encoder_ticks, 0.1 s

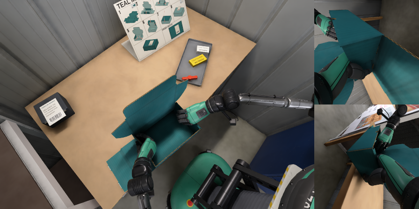R joints 1 42 -28 115 50 -41 -65, 428 -122 827, 56 -1 -83, 11 99 6, 9, tips 15 41 123, 22 65 125, 4 64 125, -13 63 121, -27 64 109. L joints 14 36 -34 101 55 -38 -99, 506 106 823, 80 -3 -60, 18 97 19, 0, tips 15 -41 124, 20 -55 125, 3 -51 125, -12 -47 120, -28 -50 109. Torso joints 317. Base. Camera 350 154 1504, 29 -32 -90, -76 -66 -1
2065,2525,1734,3355,2621,1587,1310,9,15,41,123,22,65,125,4,64,125,-13,63,121,-27,64,109,2207,2454,1658,3195,2668,1615,922,0,15,-41,124,20,-55,125,3,-51,125,-12,-47,120,-28,-50,109,317,0,0,2048

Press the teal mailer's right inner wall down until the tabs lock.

2054,2543,1738,3338,2707,1644,1258,0,16,58,116,21,54,122,4,60,123,-13,61,121,-27,64,109,2206,2453,1656,3190,2671,1619,918,0,18,-70,110,20,-38,118,4,-44,122,-11,-42,117,-28,-50,109,316,0,0,2048
